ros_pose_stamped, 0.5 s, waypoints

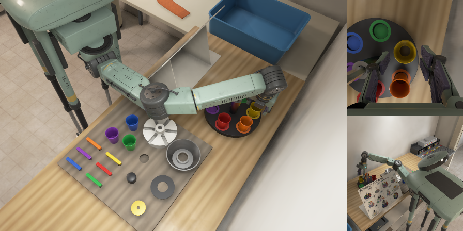R 765 354 977, -10 30 -95, 95 32 0, 60. Base. Camera 958 -302 1826, -37 37 -85, 67 74 4
pose: {position: {x: 0.7649, y: 0.3539, z: 0.9770}, orientation: {x: -0.574, y: -0.803, z: -0.092, w: 0.130}}
gripper: {position: 0.0598}
base: {forward: 0.0000, left: 0.0000, turn_left: 0.000}

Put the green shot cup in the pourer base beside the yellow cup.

pose: {position: {x: 0.7687, y: 0.2546, z: 0.9979}, orientation: {x: -0.694, y: -0.703, z: -0.108, w: 0.111}}
gripper: {position: 0.0658}
base: {forward: 0.0000, left: -0.0002, turn_left: 0.000}
